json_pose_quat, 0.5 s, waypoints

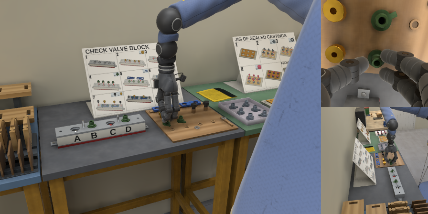R 653 -166 45, 0 0 -100, -94 34 0, 16, tips 0 -20 177, 15 18 178, -15 18 178. Camera -52 579 520, 65 -65 -39, -71 -70 0
{"arm": {"position": [0.653, -0.166, 0.045], "rotation": [0.000, 0.574, -0.819, 0.002], "gripper": 0.016, "thumb": [0.000, -0.020, 0.177], "index": [0.015, 0.018, 0.178], "middle": [-0.015, 0.018, 0.178]}}

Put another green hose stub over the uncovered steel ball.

{"arm": {"position": [0.653, -0.167, 0.038], "rotation": [-0.001, 0.576, -0.818, 0.003], "gripper": 0.000, "thumb": [0.000, -0.011, 0.177], "index": [0.015, 0.011, 0.178], "middle": [-0.015, 0.009, 0.178]}}
